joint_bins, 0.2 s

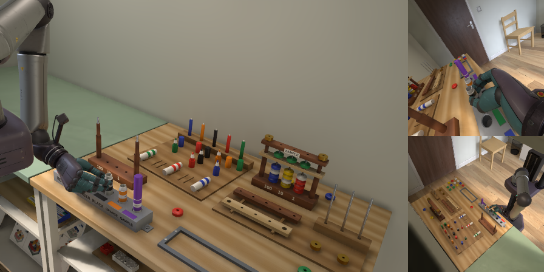R joints -39 78 -1 114 114 -65 82, 354 -40 71, 69 -56 -45, -61 -79 5, 15, tips 16 32 124, 24 63 125, 7 62 125, -10 43 55, -22 42 51. Torso joints 762. Base. Camera -161 -701 616, 75 51 -42, 60 -79 11

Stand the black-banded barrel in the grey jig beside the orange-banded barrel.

128 130 128 126 128 128 128 0 128 128 128 128 128 128 128 128 128 128 128 128 128 128 128 128 128 128 128
